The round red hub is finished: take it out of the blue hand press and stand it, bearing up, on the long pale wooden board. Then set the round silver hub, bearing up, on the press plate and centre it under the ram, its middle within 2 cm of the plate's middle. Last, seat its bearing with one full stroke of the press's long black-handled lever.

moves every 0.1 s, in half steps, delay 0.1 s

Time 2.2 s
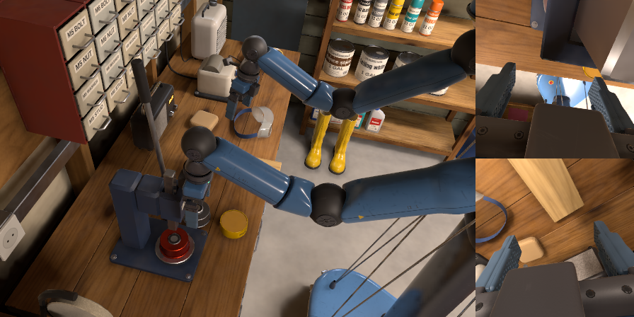C545 R511705507486599498447491416094e591677491 L487703402500600500522500598094e561669385

hold
L500504500501500504500
L500512502502500512500
R502498500 L503524504505500524500
R502498500 L503534505509500535500
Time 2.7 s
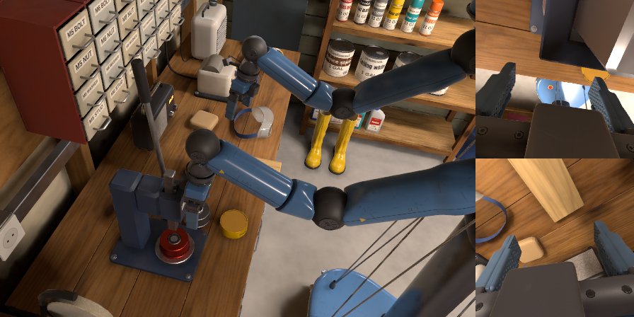C545 R511705507486599498447491416094e591677491 L487705403493600501522500598094e563672385

L503542505511502543500
L503546505512502549500
L503548505513500552500
L503548505513500554500
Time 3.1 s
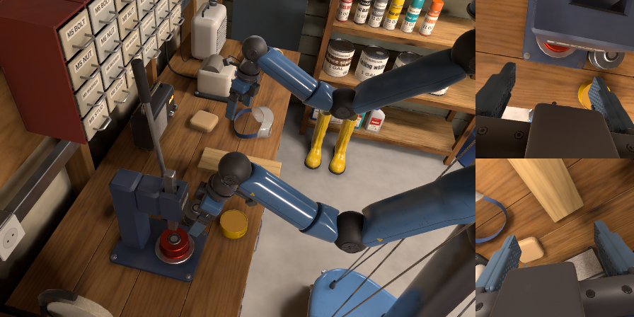C545 R511705507486599498447491416094e591677491 L487714404461592510523499597094e579689382

L504544507510500551500
L503536505509500545500
L503528504509502535500
L503520504507502523500
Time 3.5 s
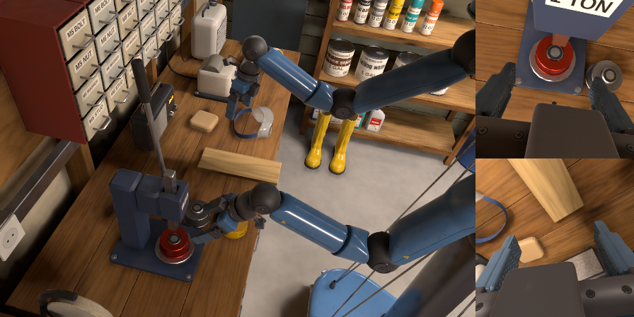C545 R511705507486599498447491416094e591677491 L488723405432571516523500597094e601702377

L502510502503500514500
hold
hold
hold
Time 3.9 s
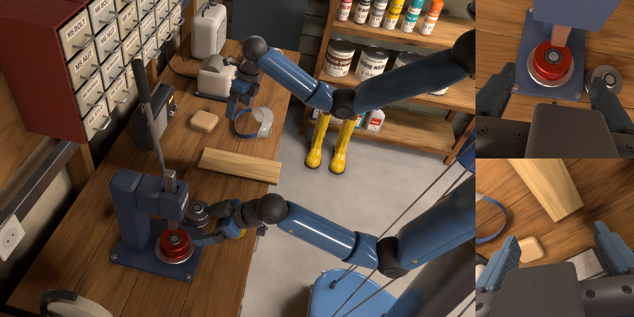C545 R511705507486599498447491416094e591677491 L488725405426564518524500597094e608705375

hold
R500504500 L500504500
R500518500e500518500 L500518500e500518500
R502534500e500536500 L500536500e500536500
R502546500e502546500 L500548500e502544500
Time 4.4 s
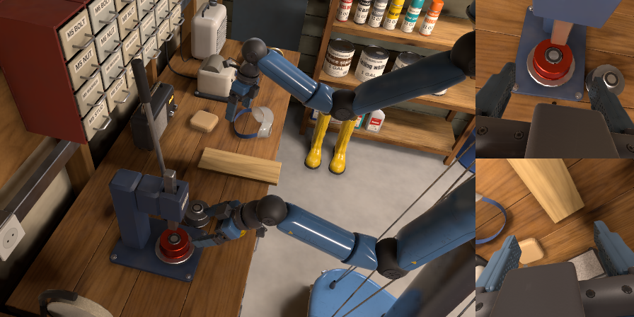C545 R512709507486599498447491416094e591681491 L488730405426564518524500597094e608708375

R498548500e502544500 L500548500e502542500
R500546500e502542500 L500546500e502542500
R502540500e500540500 L500540500e500540500
R502532500e498538500 L502532500e500540500
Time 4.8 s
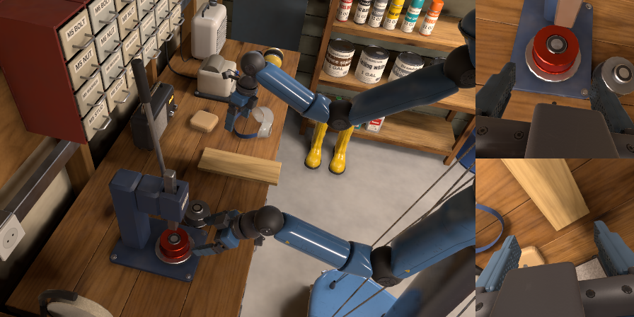C545 R511718507486599498447491416094e591689491 L488739405426565518524500597094e608715375

R500520500e496532501 L502520500e498536500
hold
hold
hold
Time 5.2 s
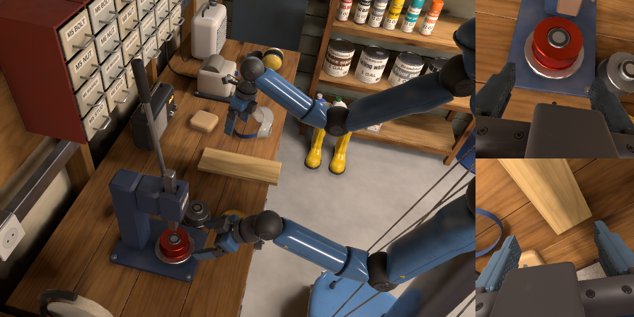C545 R511722507486599498447491416094e591695491 L488743405426565518524500597094e608722376

hold
hold
L484512503
L465524509
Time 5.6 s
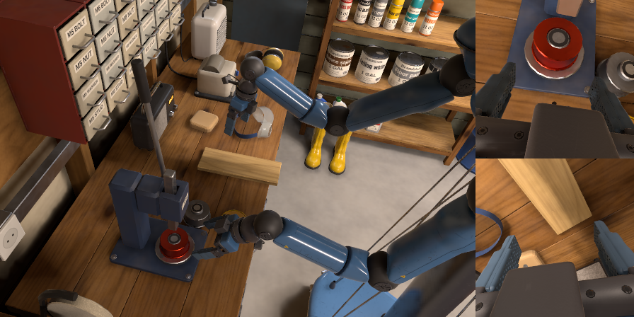C545 R511722507486599498447491416094e591695491 L488743405426564518524500597094e608722376

L442536516
L429546521
L430540518
L442526514500500500460
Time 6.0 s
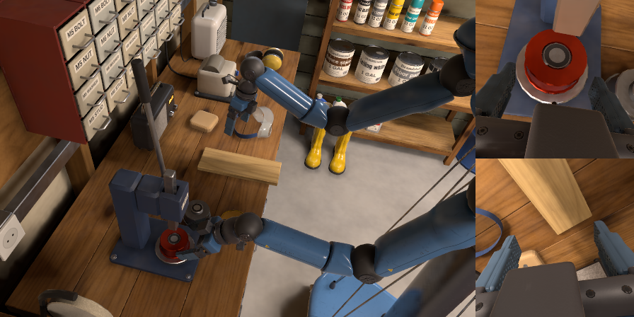C545 R511722507486599498447491416094e591695491 L473753410426565518524500597094e594716379

L457514511500500500460
L473508508500500500460
L488502502
L498500500500500500460
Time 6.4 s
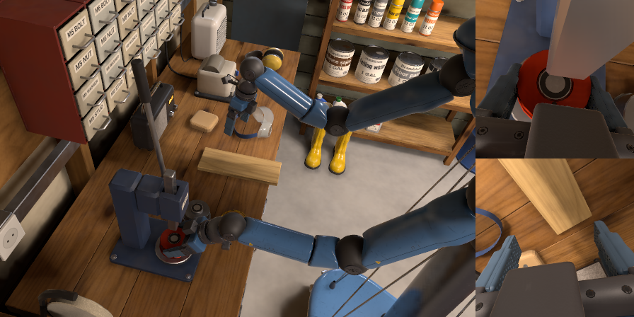C545 R511722507486599498447491416094e591695491 L466755411426565518524500597080e587712381

L500500500500500500490
L500500500500500500490
L500500500500500500490
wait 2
L516490499
L537478503
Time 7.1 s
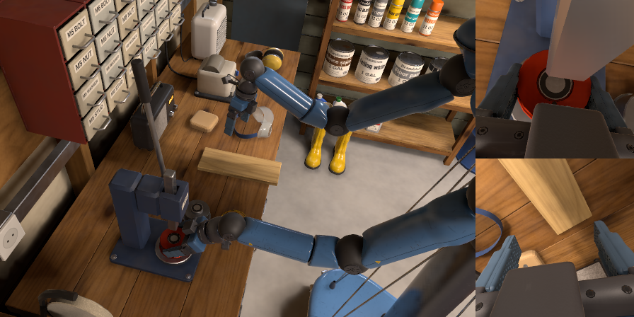C545 R511722507486599498447491416094e591695491 L466755411426565518524500597080e587712381

L560464516500506502500
L580454533500512502500
L589456545500512500500
L589462555500514500500
